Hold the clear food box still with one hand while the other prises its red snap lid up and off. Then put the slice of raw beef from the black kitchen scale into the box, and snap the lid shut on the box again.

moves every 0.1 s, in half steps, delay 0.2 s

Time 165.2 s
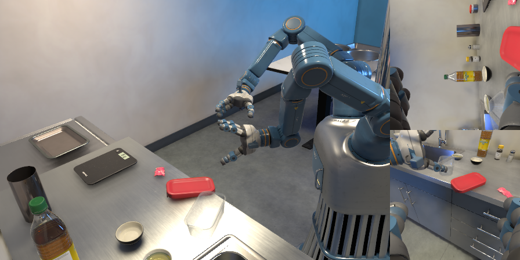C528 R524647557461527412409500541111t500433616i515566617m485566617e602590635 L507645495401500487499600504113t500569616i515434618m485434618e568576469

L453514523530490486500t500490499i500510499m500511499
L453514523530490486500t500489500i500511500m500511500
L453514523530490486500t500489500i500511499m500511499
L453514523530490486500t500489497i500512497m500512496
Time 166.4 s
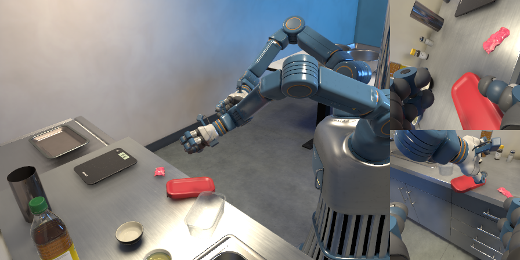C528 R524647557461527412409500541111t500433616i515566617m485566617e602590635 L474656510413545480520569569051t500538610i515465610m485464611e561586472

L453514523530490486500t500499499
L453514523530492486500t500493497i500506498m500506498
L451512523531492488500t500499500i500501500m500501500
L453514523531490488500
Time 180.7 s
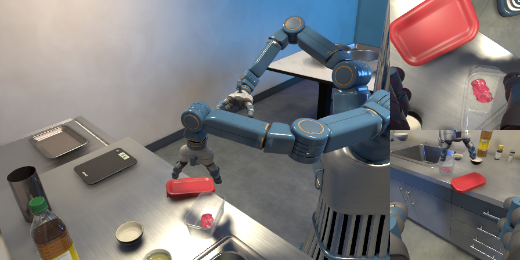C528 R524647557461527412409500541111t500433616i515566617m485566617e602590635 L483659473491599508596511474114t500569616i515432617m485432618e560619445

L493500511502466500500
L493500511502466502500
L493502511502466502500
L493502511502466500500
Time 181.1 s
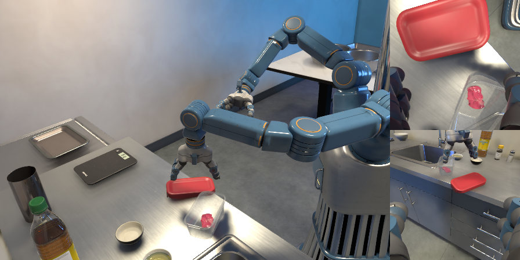C528 R524647557461527412409500541111t500433616i515566617m485566617e602590635 L481659476489599507599511499114t500569616i515432617m485432618e559619446

L494500513502464500500
L494500513502464500500
L493500511502466502500
L493500511502466502500
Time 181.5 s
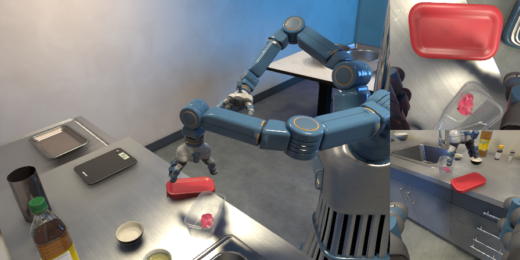C528 R524647557461527412409500541111t500433616i515566617m485566617e602590635 L480659478487599505596511527114t500569616i515432617m485432618e558618449

L496500513502466500500
L496502513502466500500e494510513
L493502511502466500500e494510515
L493500511502466500500
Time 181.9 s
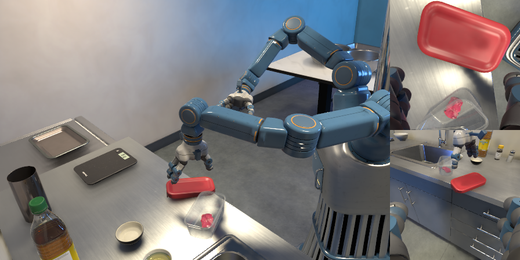C528 R524647557461527412409500541111t500433616i515566617m485566617e602590635 L478660481486599503585511552114t500569616i515432617m485432618e557619451

L493498511502466502500
L493500511502466502500
L493500511502466500500
L493500511502464500500
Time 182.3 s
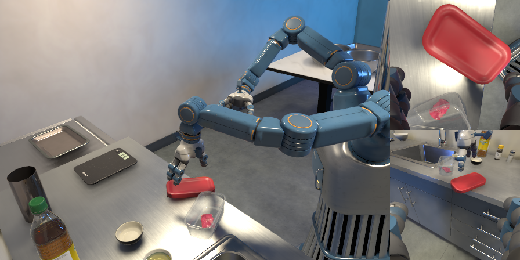C528 R524647557461527412409500541111t500433616i515566617m485566617e602590635 L477660483485599501568510573114t500569616i515432617m485432618e556619454

L493502511502464500500
L494500513502466502500
L494500513502466502500
L493502511502466500500
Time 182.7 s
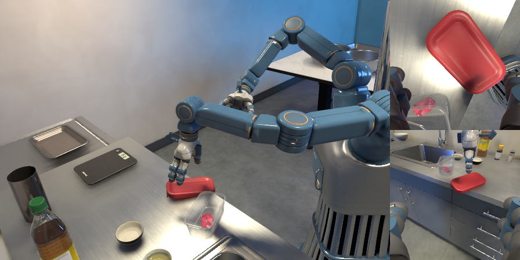C528 R524647557461527412409500541111t500433616i515566617m485566617e602590635 L475660486485599499546508589114t500569616i515432617m485432618e554619459

L493502511502466500500
L493500511502466500500
L494500513502466500500
L495500511502466502500
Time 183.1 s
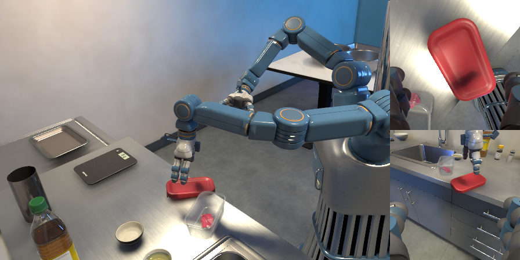C528 R524647557461527412409500541111t500433616i515566617m485566617e602590635 L473661489486599496520507598114t500569616i515432617m485432618e553618464

L495500511500466502500
L495500511500470500500
L495500509502476500500
L497500505502486500500
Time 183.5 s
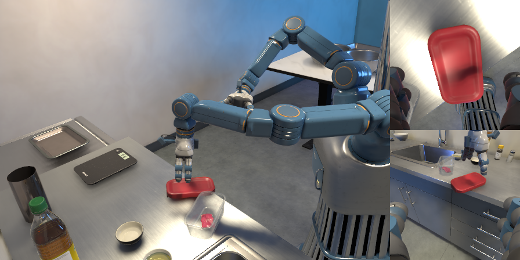C528 R524647557461527412409500541111t500433616i515566617m485566617e602590635 L472661491486599494495506600114t500569616i515432617m485432618e552618470

hold
hold
hold
L504510499
L508522499500500498500
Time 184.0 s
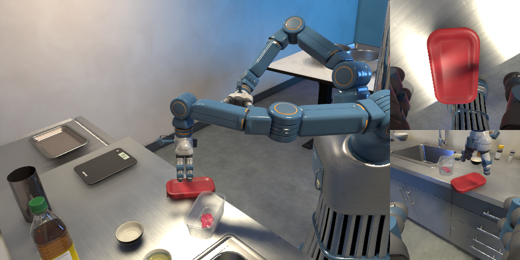C528 R524647557461527412409500541111t500433616i515566617m485566617e602590635 L471661492487599494489505599114t500569616i515432617m485432618e551618472

L512532498499500494500
L514538498499500494500
L512542500499500496500
L512542498499500496500
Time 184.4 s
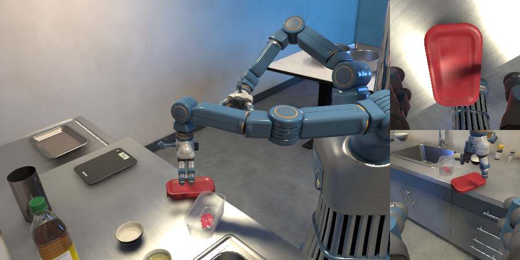C528 R524647557461527412409500541111t500433616i515566617m485566617e602590635 L473667492490599493489506599114t500569616i515432617m485432618e551621469

L508536497499500496500
L504530497
L502526500
L500524498
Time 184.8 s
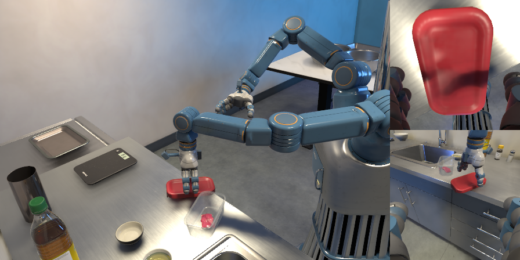C528 R524647557461527412409500541111t500433616i515566617m485566617e602590635 L475675491493599493489506599114t500569616i515432617m485432618e552626468

L498522498
L500518498
hold
hold
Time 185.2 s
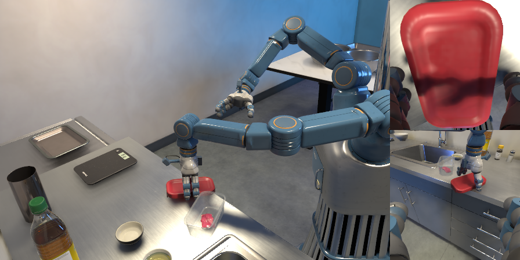C528 R524647557461527412409500541111t500433616i515566617m485566617e602590635 L475681491493599493489506599114t500569616i515432617m485432618e552628468

L500500500
hold
hold
Lt500497500i500503500m500502500
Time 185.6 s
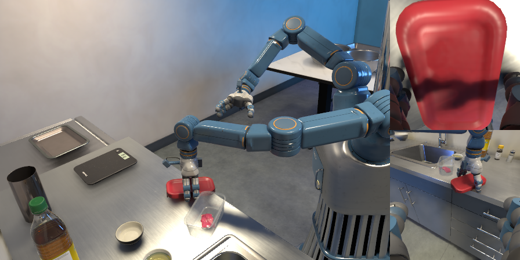C528 R524647557461527412409500541111t500433616i515566617m485566617e602590635 L475682491492599493489506599115t500569616i515432617m485432618e552628468

Lt500492500i500508500m500508500
Lt500488500i500512500m500511500
Lt500488500i500511500m500511500
Lt500489500i500510500m500510500
Lt500498501i500501500m500501500
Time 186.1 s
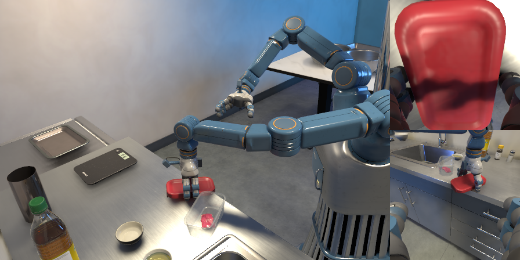C528 R524647557461527412409500541111t500433616i515566617m485566617e602590635 L475682491492599493489506599096t500561616i515442618m485442618e552628468

Lt500491502i500506501m500505501
Lt500483502i500512501m500511501
Lt500481501i500514501m500514501
Lt500480500i500516500m500515500
L502500498m500516500
L502488498i500517500
L500470498
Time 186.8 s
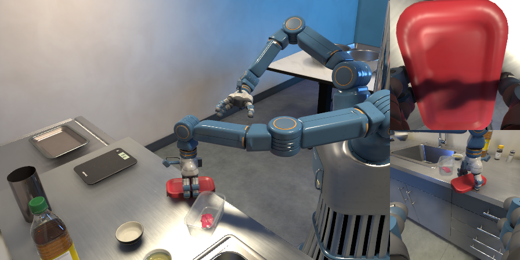C528 R524647557461527412409500541111t500433616i515566617m485566617e602590635 L475681491492599493489506599092t500557616i515443618m485443618e552628468

L500446502
L502426500e499468504
L503420494502496500500e499468504
L506426485504490499500
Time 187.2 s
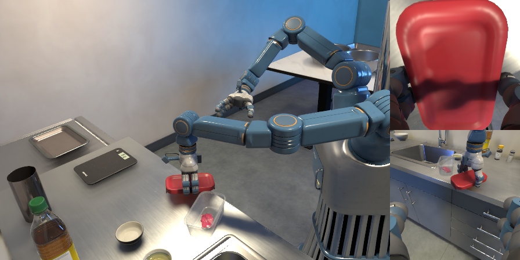C528 R524647557461527412409500541111t500433616i515566617m485566617e602590635 L475673491492599493489506599092t500557616i515443617m485443618e551623469

L512452468506480499500
L516480453508470497500
L517496447508466497500
L517500447508466499500
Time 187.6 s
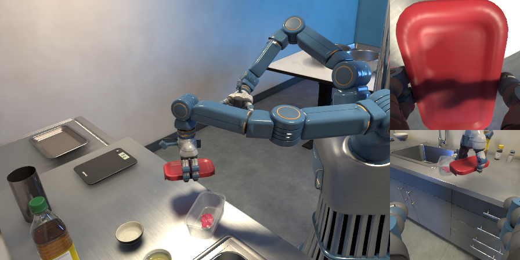C528 R524647557461526412409500541111t500433616i515566617m485566617e602590635 L476660486494600495477503597092t500557616i515443617m485443618e553618463

L517502447508466499500
L519502447510466499500
L519500447510466499500
L517500447508466499500
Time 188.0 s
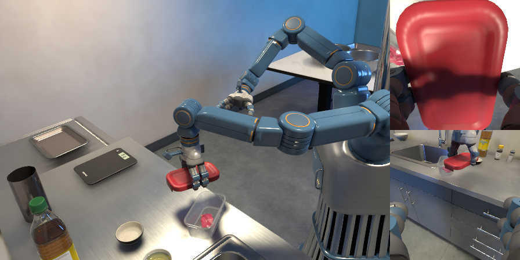C528 R524647557461527412409500541111t500433616i515566617m485566617e602590635 L480660474495600501452497588092t500557616i515443617m485443618e557620452

L517500447508468497500
L519500447510468497500
L519500447510466499500
L517500447508466499500
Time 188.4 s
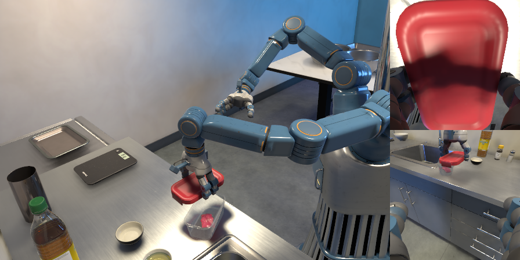C528 R524647557461527412409500541111t500433616i515566617m485566617e602590635 L484660462496600506431493572092t500557616i515443617m485443618e561621442

L517500449508466499500
L517500451508468499500
L513500460506474499500
L508500473504482499500
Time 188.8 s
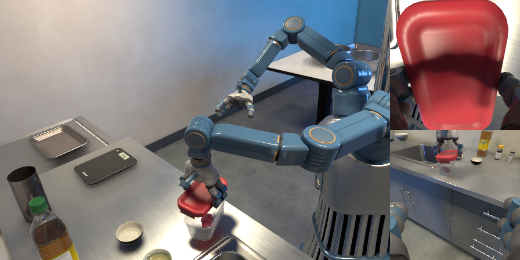C528 R524647557461527412409500541111t500433616i515566617m485566617e602590635 L488661450494599512415489551092t500557616i515443617m485443618e567622434

L506500487
L502498498502498500500
L500498500
hold
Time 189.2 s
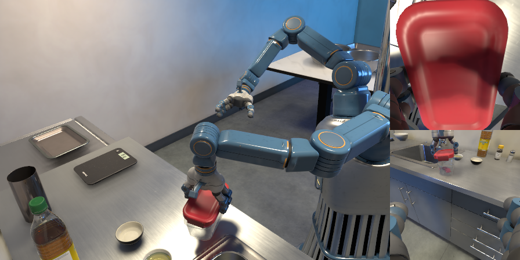C528 R524647557461527412409500541111t500433616i515566617m485566617e602590635 L489661445493599514409488541092t500557616i515443617m485443618e569622432

L502502500
L502508498
L499516494500498500500
L499520494e498520500
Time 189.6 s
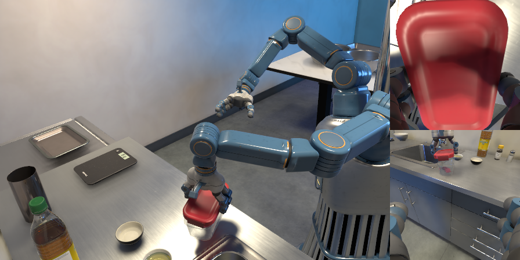C528 R524647557461527412409500541111t500433616i515566617m485566617e602590635 L489661445493599514409488540092t500557616i515443617m485443618e569622432

L502522500e498518498
L505516505e503510495
L505506509
L506504511495498509500
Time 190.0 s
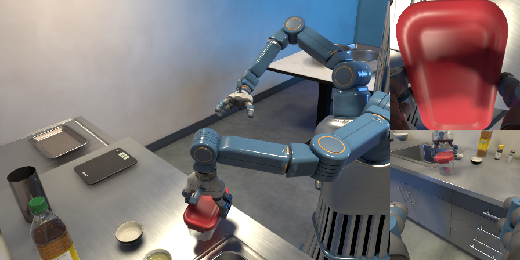C528 R524647557461527412409500541111t500433616i515566617m485566617e602590635 L489666445494599514409488540092t500557616i515443617m485443618e569625431

L503504510492498515500
L501502506494500515500
L495500507495500511500
L489502508494500499500
